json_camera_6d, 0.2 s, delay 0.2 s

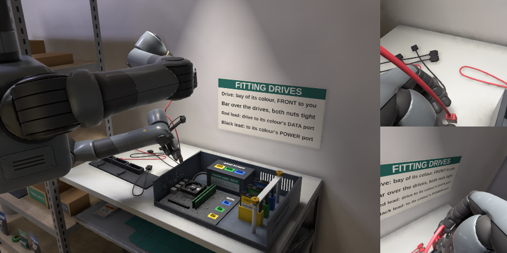R -10 -140 1156, 11 74 66, 99 -2 -14, 0, tips 16 43 121, 25 59 126, 6 45 121, -14 43 57. L -47 128 1291, 44 87 22, 25 11 -96, 26, tips 17 -25 124, 25 -68 125, 6 -68 124, -13 -40 67. Base. Camera 636, -3 -94 -34
{"right": {"position": [-0.010, -0.140, 1.156], "rotation": [0.097, -0.667, 0.739, 0.990, -0.015, -0.144], "gripper": 0.000, "thumb": [0.016, 0.043, 0.121], "index": [0.025, 0.059, 0.126], "middle": [0.006, 0.045, 0.121], "ring": [-0.014, 0.043, 0.057]}, "left": {"position": [-0.047, 0.128, 1.291], "rotation": [0.864, -0.474, 0.170, 0.251, 0.114, -0.961], "gripper": 0.026, "thumb": [0.017, -0.025, 0.124], "index": [0.025, -0.068, 0.125], "middle": [0.006, -0.068, 0.124], "ring": [-0.013, -0.040, 0.067]}, "base": [0.000, 0.000, 0.000]}

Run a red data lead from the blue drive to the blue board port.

{"right": {"position": [-0.009, -0.140, 1.156], "rotation": [0.097, -0.667, 0.738, 0.990, -0.015, -0.144], "gripper": 0.000, "thumb": [0.023, 0.079, 0.100], "index": [0.022, 0.032, 0.114], "middle": [0.006, 0.033, 0.113], "ring": [-0.013, 0.043, 0.056]}, "left": {"position": [-0.045, 0.133, 1.291], "rotation": [0.852, -0.493, 0.177, 0.257, 0.099, -0.961], "gripper": 0.015, "thumb": [0.017, -0.032, 0.124], "index": [0.025, -0.061, 0.125], "middle": [0.006, -0.061, 0.124], "ring": [-0.013, -0.040, 0.067]}, "base": [0.000, 0.000, 0.000]}
